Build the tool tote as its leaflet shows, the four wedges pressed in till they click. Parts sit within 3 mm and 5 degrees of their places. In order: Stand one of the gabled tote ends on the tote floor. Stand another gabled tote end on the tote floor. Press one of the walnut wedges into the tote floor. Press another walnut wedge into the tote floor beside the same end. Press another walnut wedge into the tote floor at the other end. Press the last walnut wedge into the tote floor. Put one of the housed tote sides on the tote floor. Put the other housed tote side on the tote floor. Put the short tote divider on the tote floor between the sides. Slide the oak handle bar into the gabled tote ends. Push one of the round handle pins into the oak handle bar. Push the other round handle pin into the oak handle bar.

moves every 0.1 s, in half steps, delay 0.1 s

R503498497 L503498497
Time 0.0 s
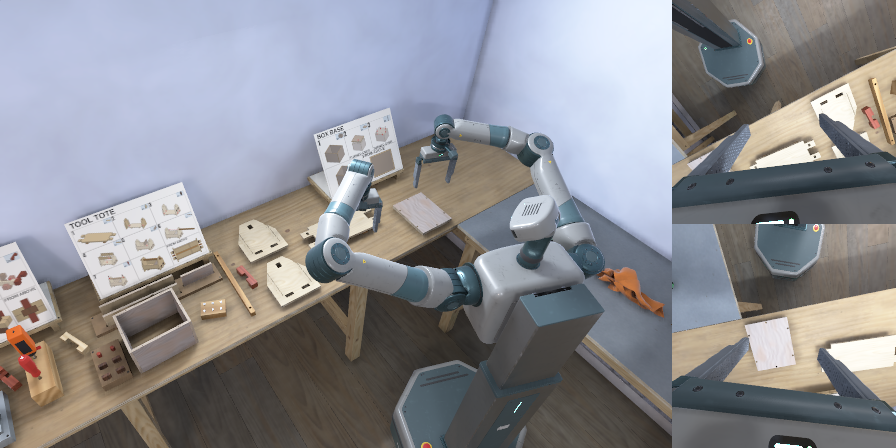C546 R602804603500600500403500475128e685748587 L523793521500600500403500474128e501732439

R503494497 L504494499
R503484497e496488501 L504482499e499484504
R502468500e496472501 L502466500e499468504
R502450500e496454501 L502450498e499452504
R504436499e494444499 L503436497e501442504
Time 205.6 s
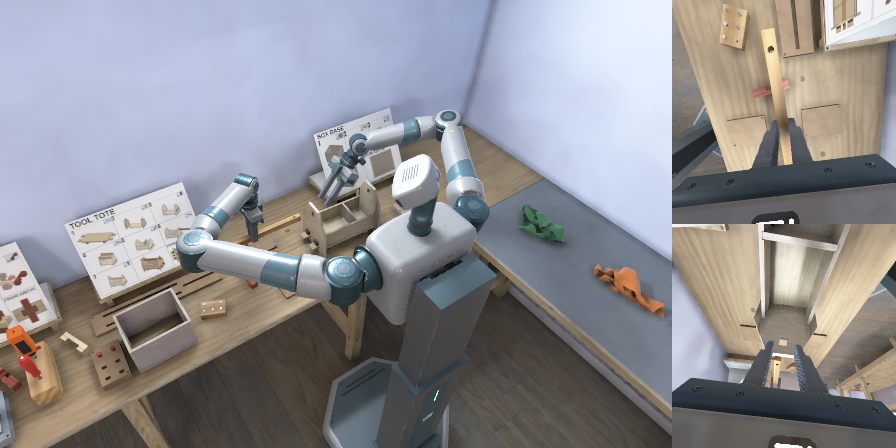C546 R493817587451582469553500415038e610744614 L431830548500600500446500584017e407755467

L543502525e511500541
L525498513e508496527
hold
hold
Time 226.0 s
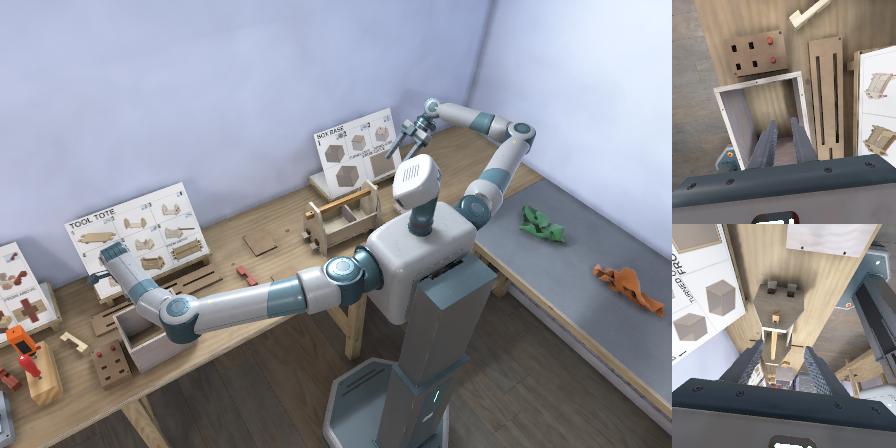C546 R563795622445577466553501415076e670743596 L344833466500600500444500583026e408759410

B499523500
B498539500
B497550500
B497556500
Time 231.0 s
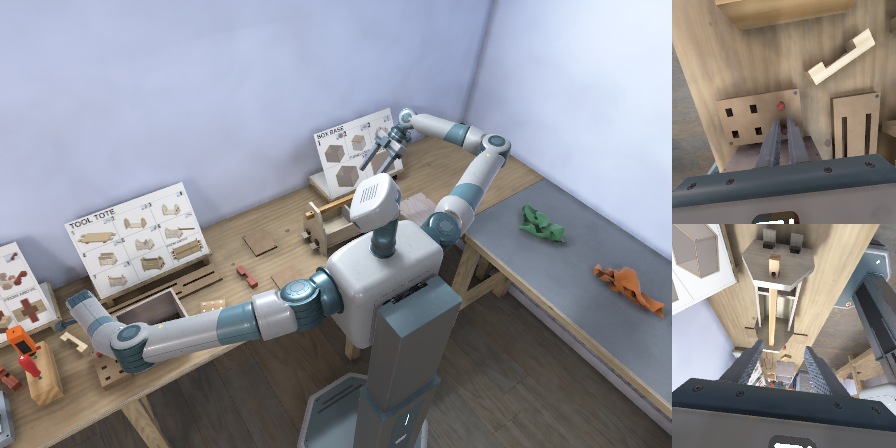C546 R536795602445576466553500415076e643743576 L317864445500600500444500583012e380769395

L502494500
L502478500
L502456500
L502438498e498474492
L503424497
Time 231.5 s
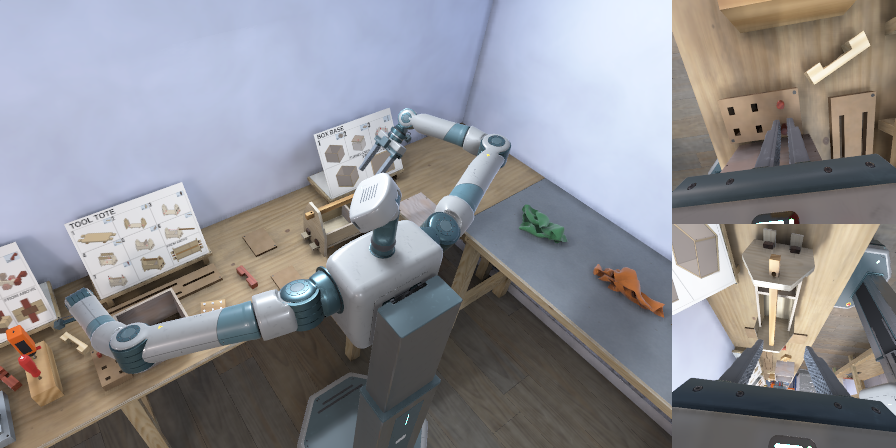C546 R536795602445576466553500415076e643743576 L317860445500600500444500583012e380768394

L504396499
L502366498
L502342500
L504334499
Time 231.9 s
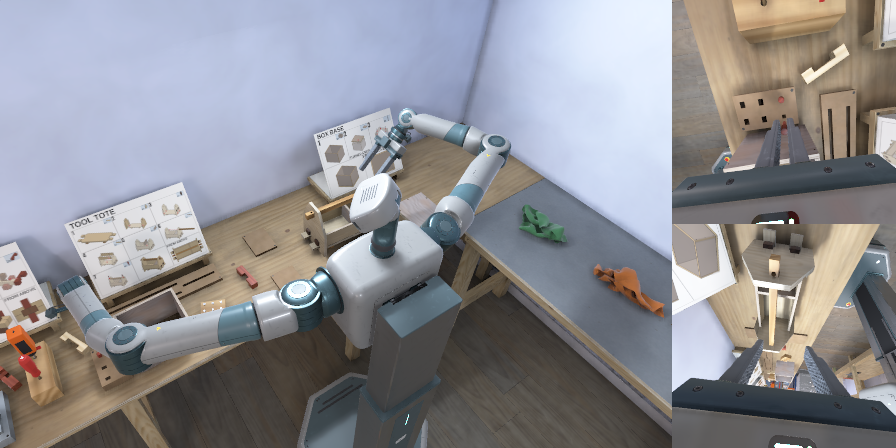C546 R536795602445576466553500415076e643743576 L317843445500600500444499583012e381763390

L511332504
L522336514
L547356535e498462511
L575384559
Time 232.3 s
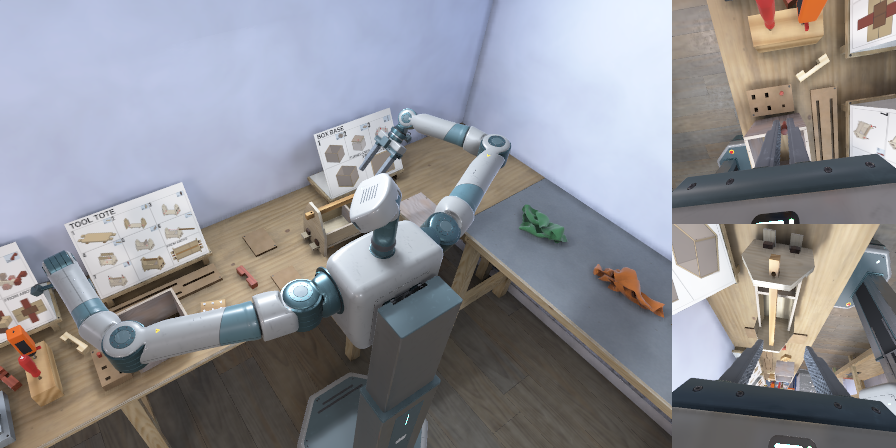C546 R536795602445576466553500415076e643743576 L318816446499600501444499583012e381756388

L603426581
L620460596
L630484604
L633496607
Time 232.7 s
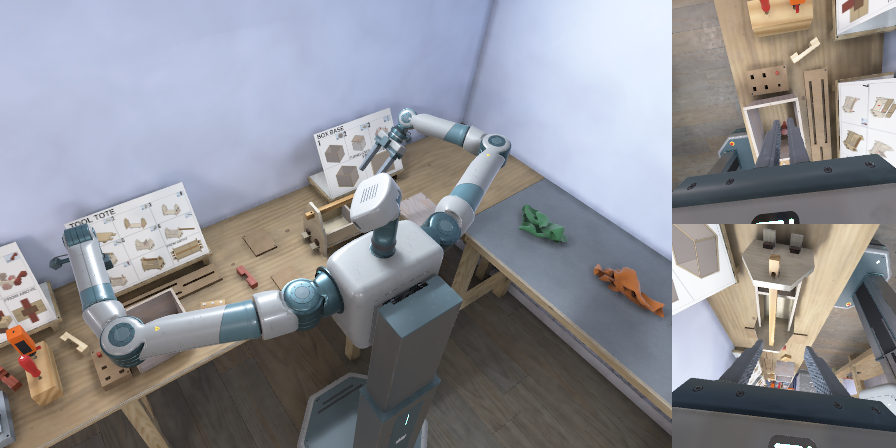C546 R536795602445576466553500415076e643743576 L334804459499600500444499583012e381753389

L635500607e488494548
L635502605502502498500
L635502607
L635502607
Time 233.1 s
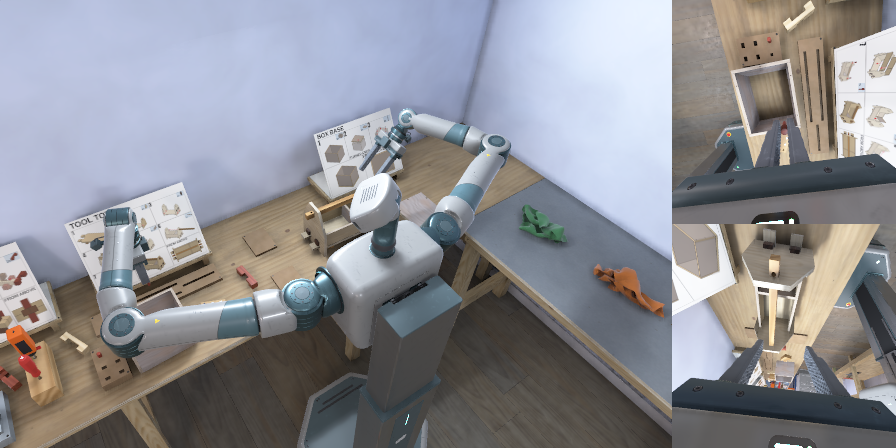C546 R536795602445576466553500415076e643743576 L355804477499600500444499583012e379752395

L635502607
L635502607e487496604
L633502605e491492613
L633500605e494492620
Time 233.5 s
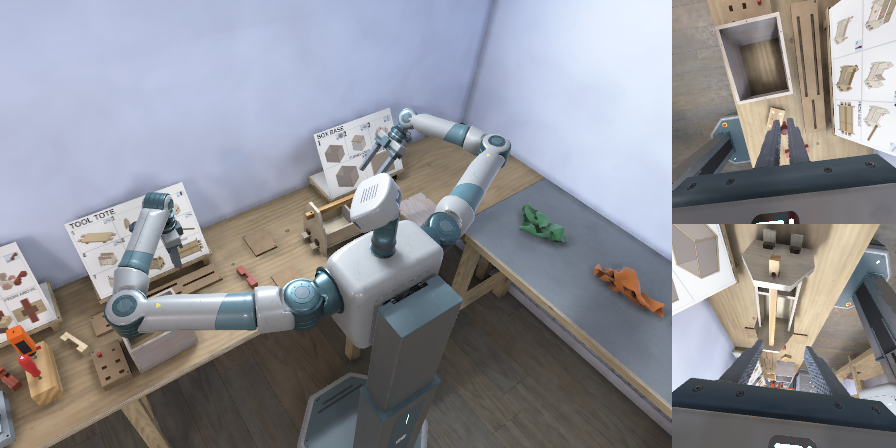C546 R536795602445576466553500415076e643743576 L377804494499600500444499583012e377752408

L632500603500502498500e500494627
L632500603e507490632
L632502603
L630500604
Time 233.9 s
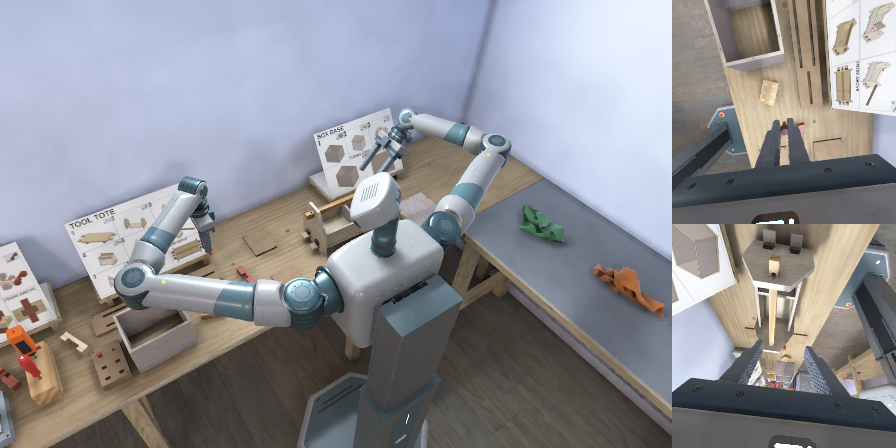C546 R536795602445576466553500415076e643743576 L398804512499600499445500584012e377750428

L630498604
L630498604
L630500604e547494643
L630500604e557490643
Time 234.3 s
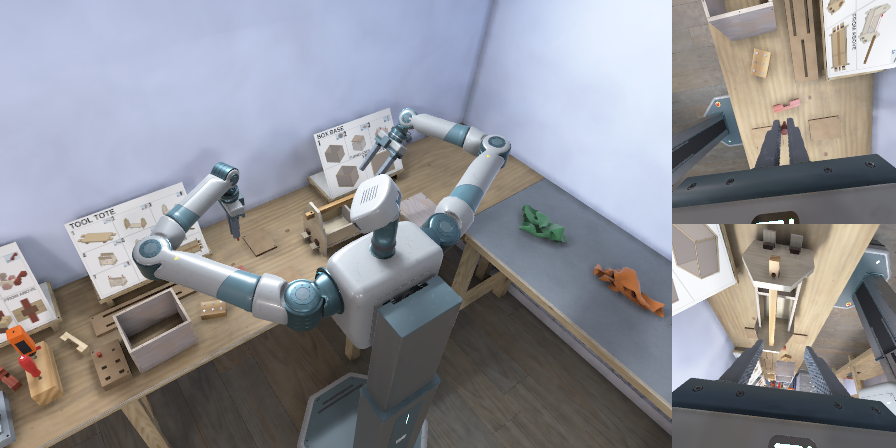C546 R536795602445576466553500415076e643744575 L420805529500600499445500584012e381749451

L630500602502502500500
L630500602
L630500602
L630500602
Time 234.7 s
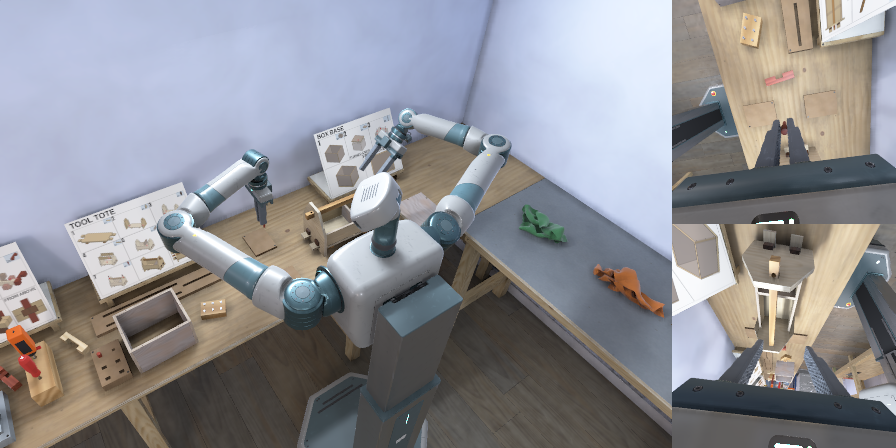C546 R536795602445576466553500415076e643743575 L441805547499600499446501584012e392747475

L630500602e602492623
L630500602
L628498602
L625500599
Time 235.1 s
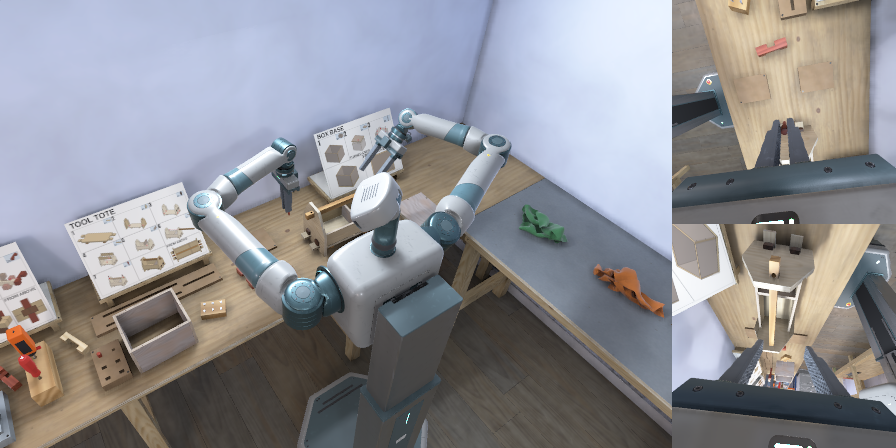C546 R536795602445576466553500415076e643743575 L462805564500600499446501584012e408746496

L600504580
L572510555
L542516531
L522518516
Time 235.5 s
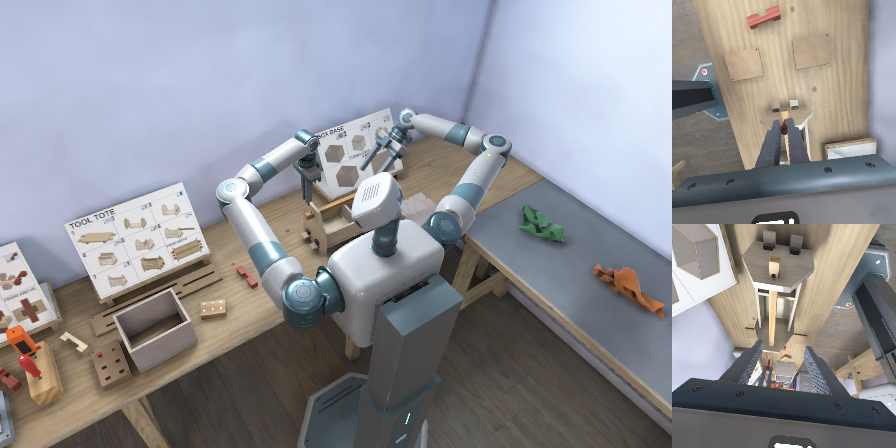C546 R537795602445576466553500415076e643743576 L479806578499600499446501584012e426746510

L510514506
hold
hold
L501498496500502500500
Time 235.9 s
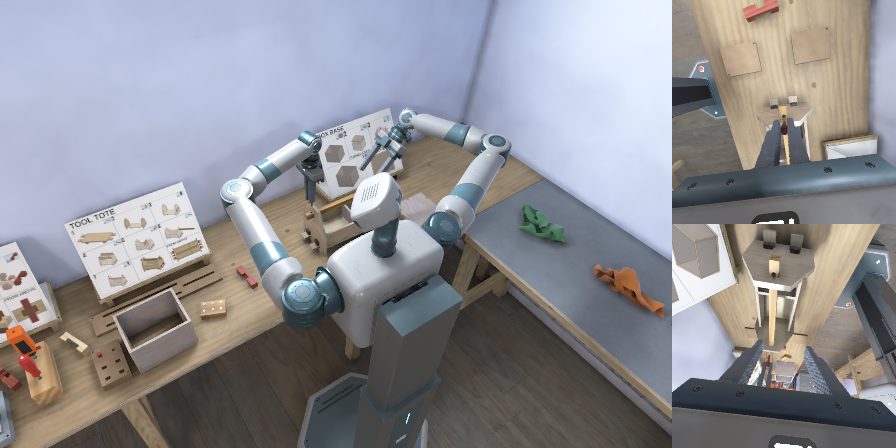C546 R536795602445576466553500415076e643743576 L481809579500600500446500584012e429748512

hold
hold
hold
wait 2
L497498495
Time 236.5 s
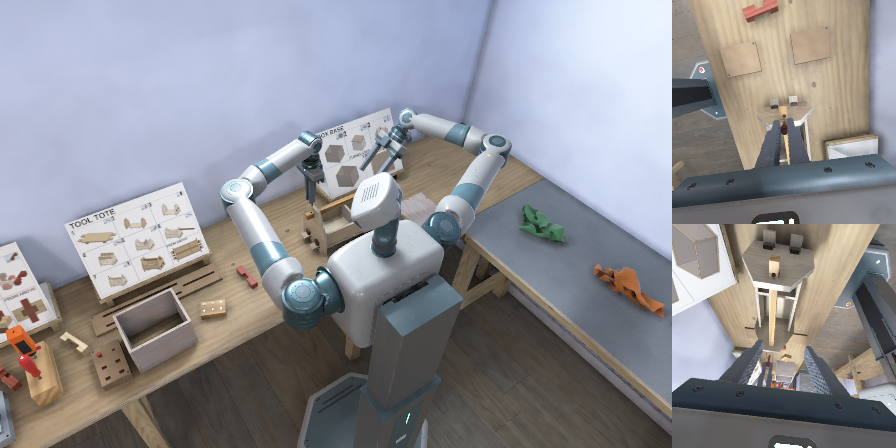C546 R536795602445576466553500415076e643743575 L481809579500600500447500585012e429748512

hold
hold
hold
hold
L499512496
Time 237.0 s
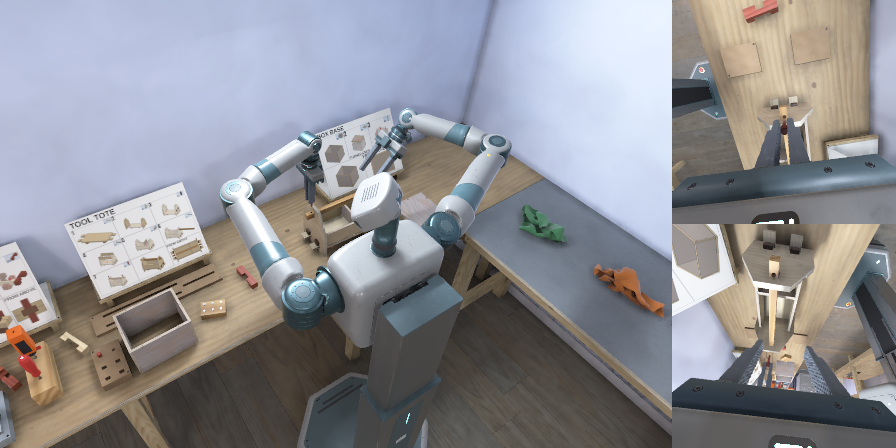C546 R536795602445576466553500415076e643743576 L481809579500600500447500585012e428748512

L499526496
L499536496e503518503
L499538496
L499530496
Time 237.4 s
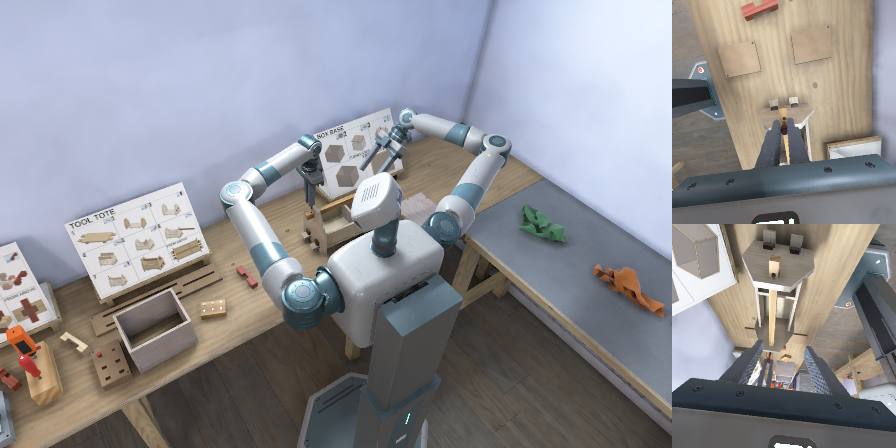C546 R536795602445576466553500415076e643743576 L480813579500600499447500585012e428750512

L501524496
L499516496
L499512496
L499510496
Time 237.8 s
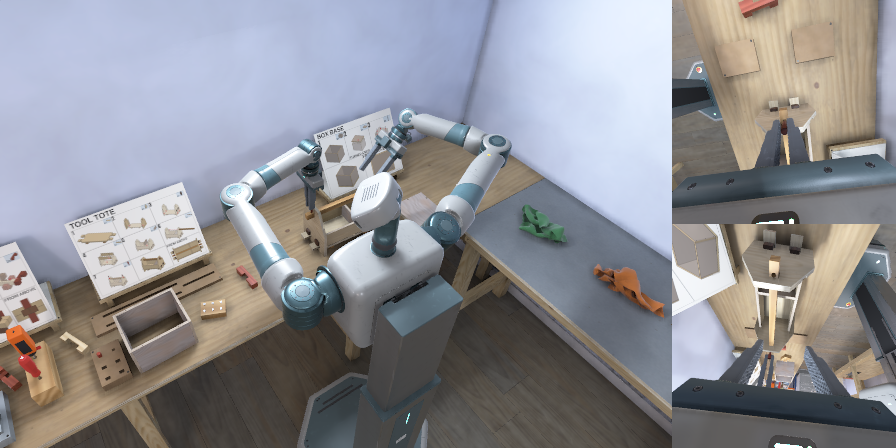C546 R536795602445576466553500415076e643743576 L481817579500600500447500585012e428753512

L499508496
hold
hold
hold
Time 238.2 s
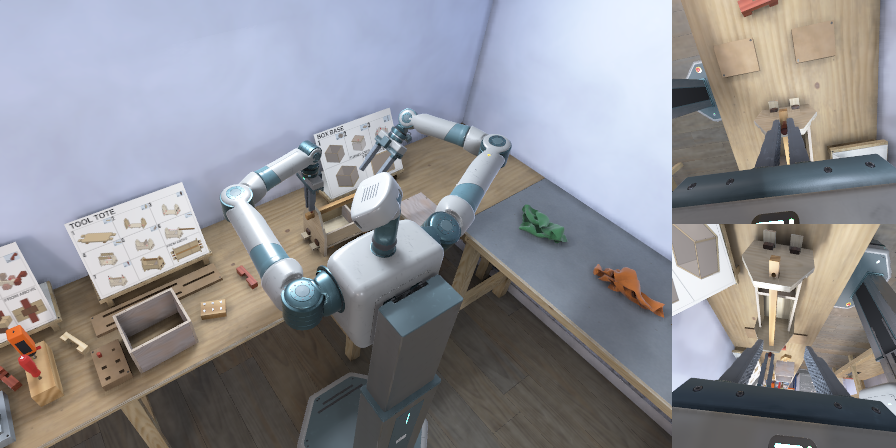C546 R536795602445576466553500415076e643743576 L480819579500600500447500585012e428753512

hold
L499498496505500495500
L497498497506500490500
L497504497506500490500
L497508497
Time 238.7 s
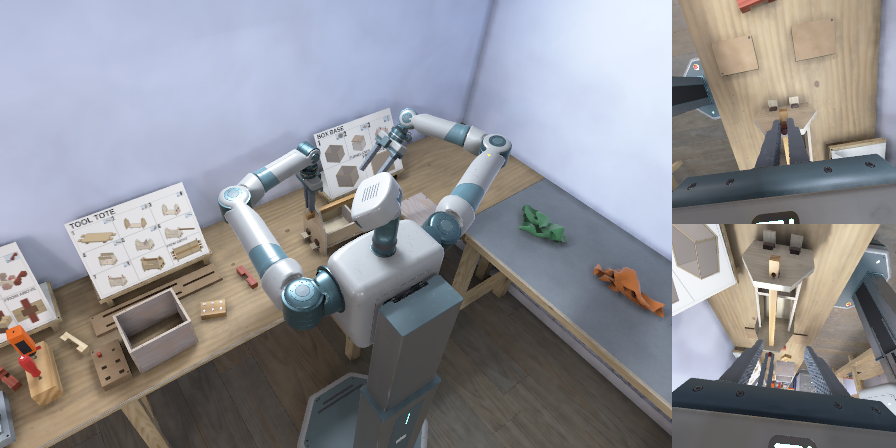C546 R536795602445576466553500415076e643743576 L480819579502600502447500585012e426754511

L502516498498500502500
L503518497496500509500
L504522499
L504522499497500507500
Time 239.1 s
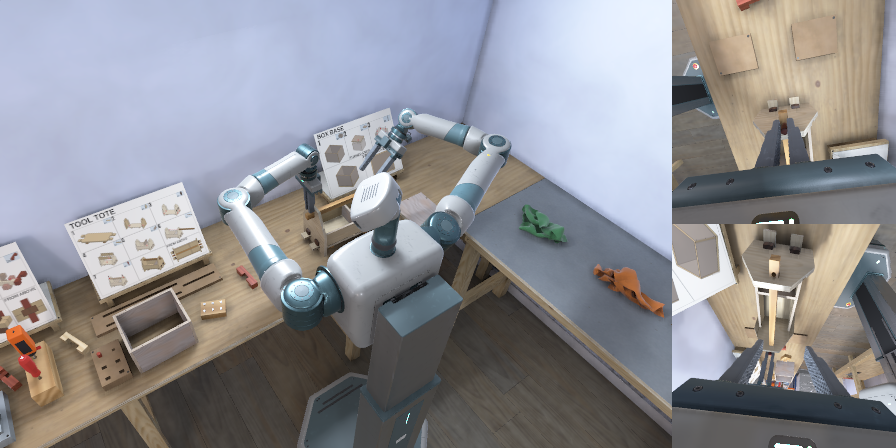C546 R536795602445576466553500415076e643743576 L481822579501600501447500585012e426756511

L500520498
L499516496500500500514
hold
hold
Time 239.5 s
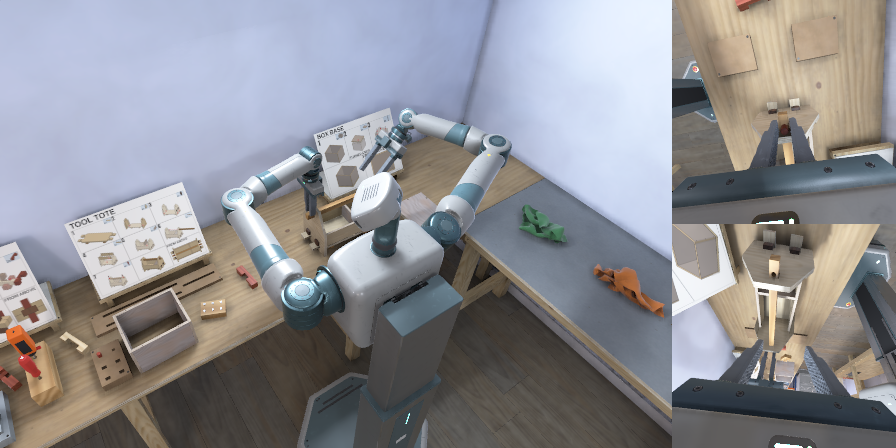C546 R536795602445576466553500415076e643743576 L481825579500600500447500585026e428757512

hold
L502492498
L499466496
L497432495
L494408493e502442500
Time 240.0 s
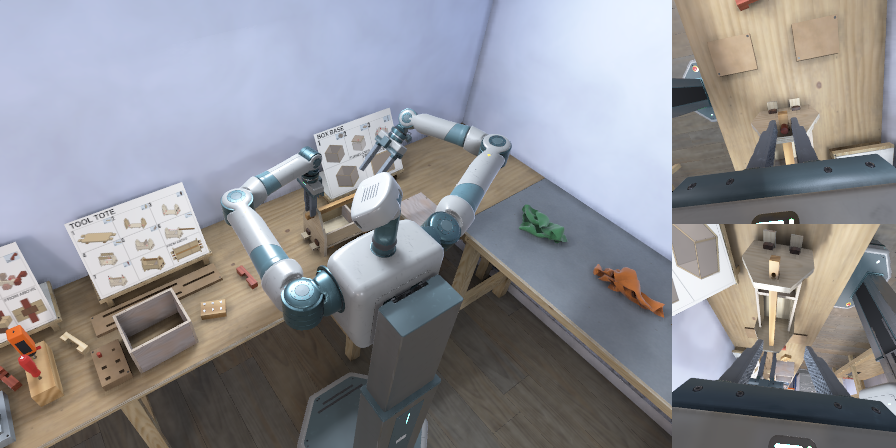C546 R536795602445576466553500415076e643743575 L481824579500600500447500585026e428757512

L487402487
L459422464
L426448437
L396480413
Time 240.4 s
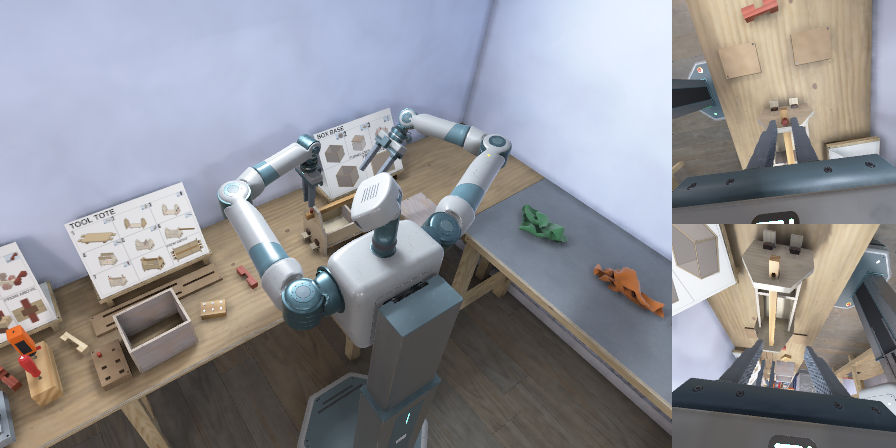C546 R536795602445576466553500415076e643743575 L479810577500600500447500585026e426748510

L379500398
L373514393498498500500e391512398
L373518391
L375520393
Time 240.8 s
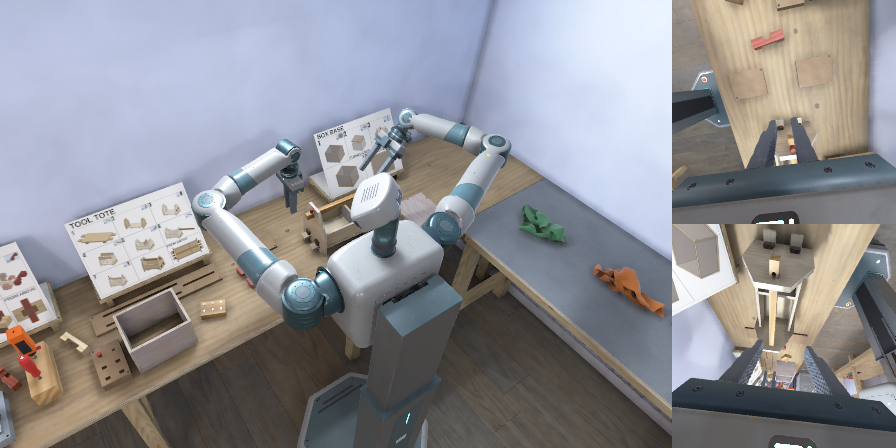C546 R536795602445576466553500415076e643743576 L461808563500600501446499584026e408748496

L375520393
L373520391
L373520391e425514367
L373520391
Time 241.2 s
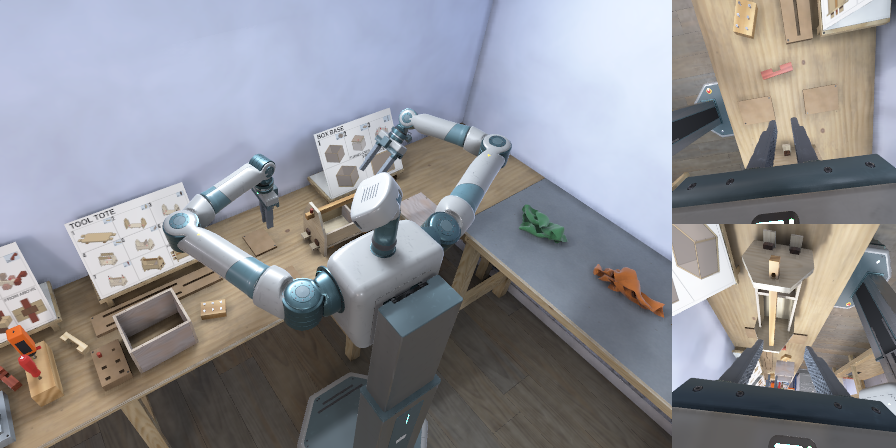C546 R536795602445576466553500415076e643743575 L437812544500600500446499584026e389752470

L373520393
L373520393500498500500
L373520393
L373520393
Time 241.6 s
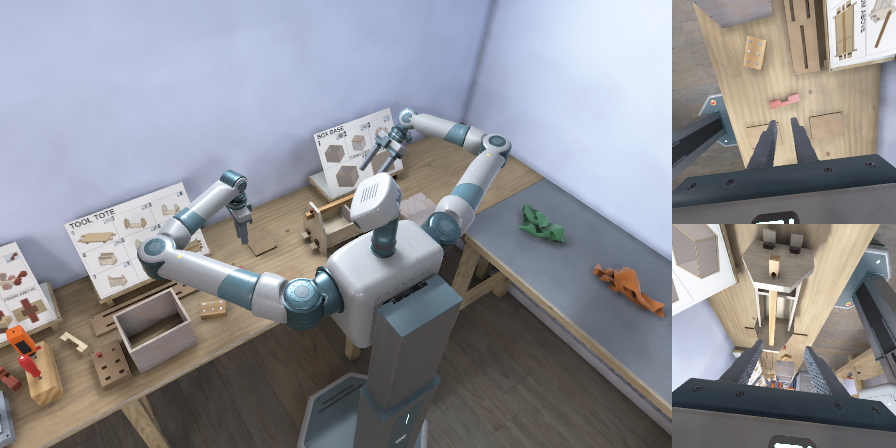C546 R536795602445576466553500415076e643743575 L416815527500600501445499584026e380754446

L375520393e476512366
L373520393e485506372
L373518393e493504377
L373518393e500506383
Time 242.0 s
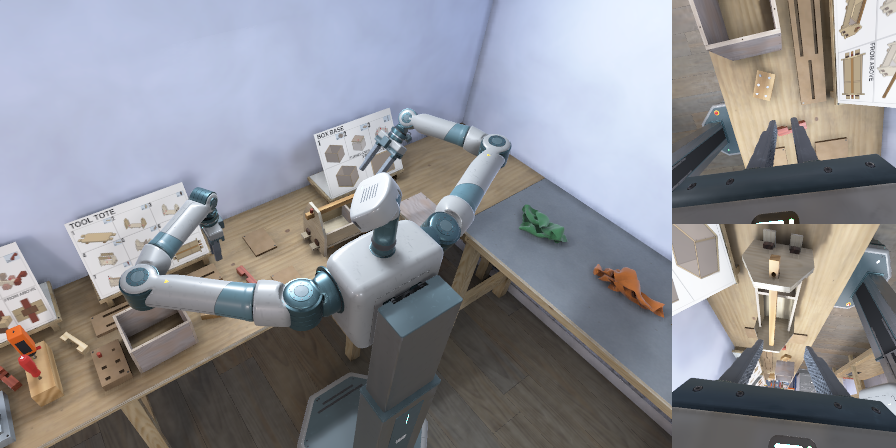C546 R536795602445576466553500415076e643743575 L398819512500600501445499584026e377756429

L375520393e504506392
L374520395500498500500
L376520395
L375520393
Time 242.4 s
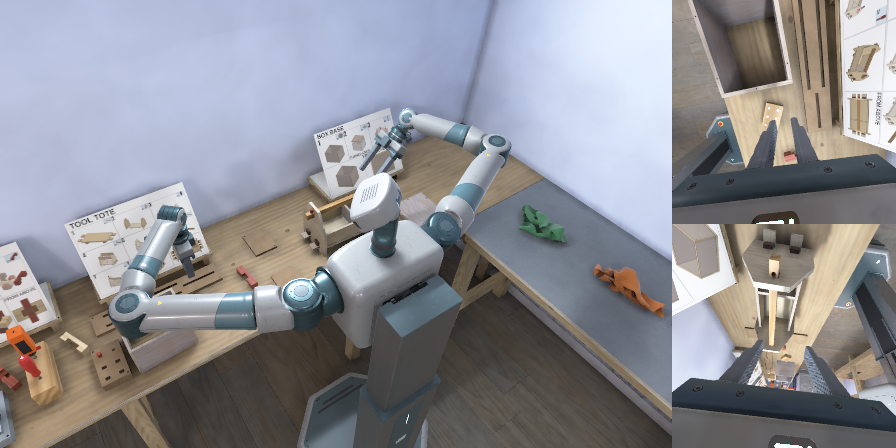C546 R536795602445576466553500415076e643743576 L377822495500600501445500584026e377757409

L375518393
L373518393
L374518395
L374518395
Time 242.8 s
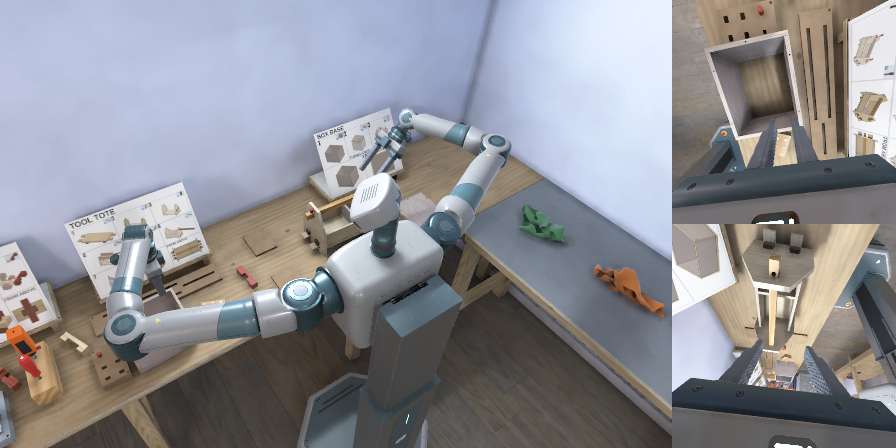C546 R536795602445576466553500415076e643743576 L354826475501600501445500583026e380758393

L376518395498498502500
L376520395e504500483
L376520395e503500493
L376526397e497502507
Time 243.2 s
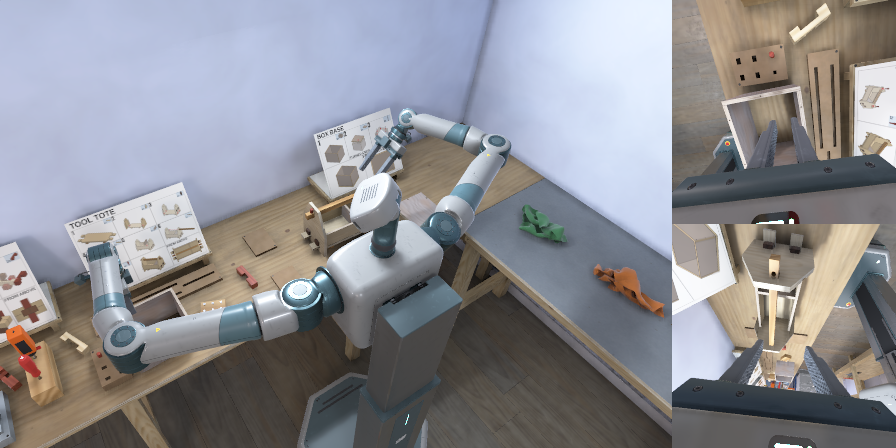C546 R536795602445576466553500415076e643743576 L335829461501600500444500583026e381759389

L382536404e493508522
L402562420
L427584441
L459608464
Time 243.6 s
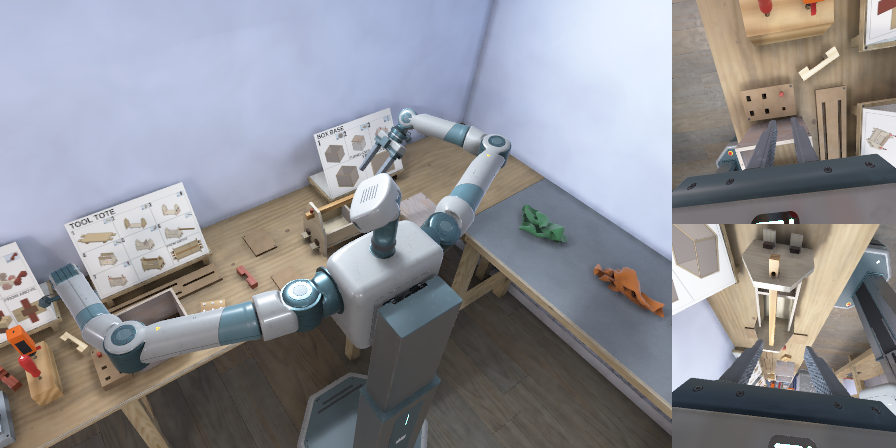C546 R536795602445576466553500415076e643743576 L316835445501600500444500583026e381760390

L482616484500498502500
L495600497
L500570502
L502536502
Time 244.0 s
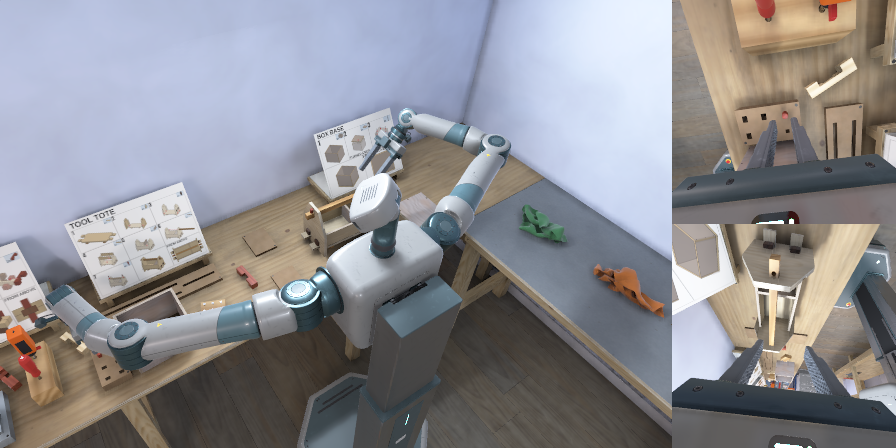C546 R536795602445576466553500415076e643743576 L310853440501600500443501582026e380766395

hold
L504502499500500502500
hold
hold
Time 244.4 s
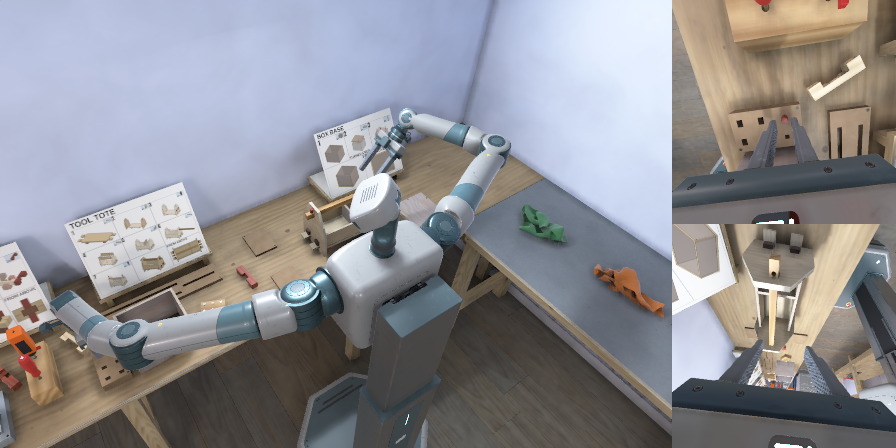C546 R536795602445576466553500415076e643743576 L310858440501600500443500582026e380768396

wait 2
L502498500
L504496501
L505496503
hold
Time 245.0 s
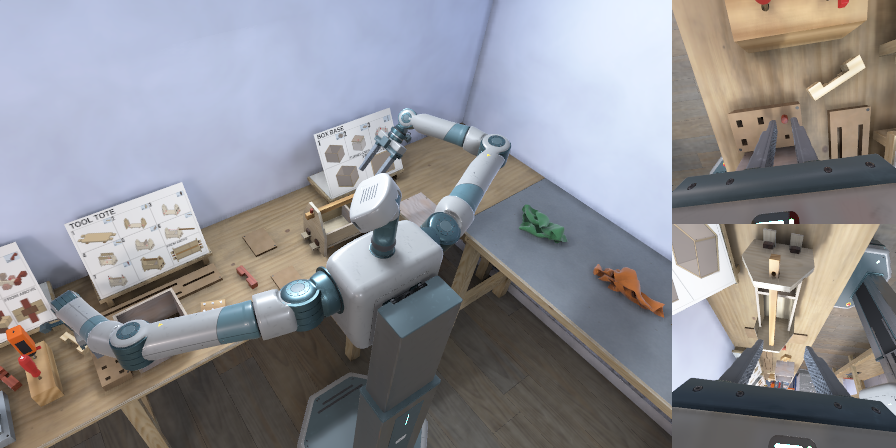C546 R536795602445576466553500415076e643743576 L310858440500600500443500582026e380768396

hold
hold
L502504500
L502510500
L502518500
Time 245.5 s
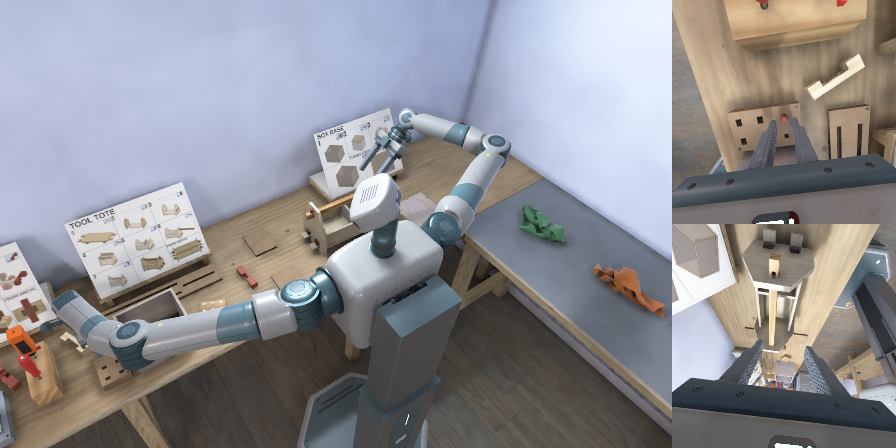C546 R536795602445576466553500415076e643743576 L310858441500600500443500582026e380768396

L502520500
L502520500
L502520500
L502516500
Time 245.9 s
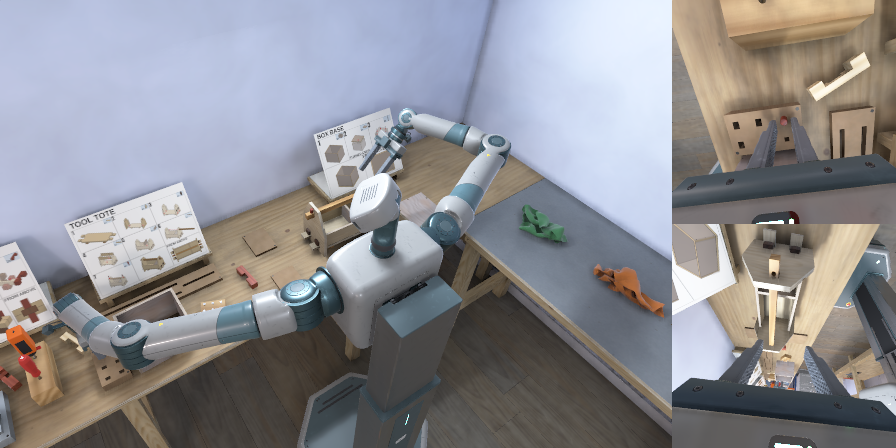C546 R536795602445576466553500415076e643743576 L310862441500600500443500582026e380769397

L502512500
L502506500
L502502500500500500474
hold
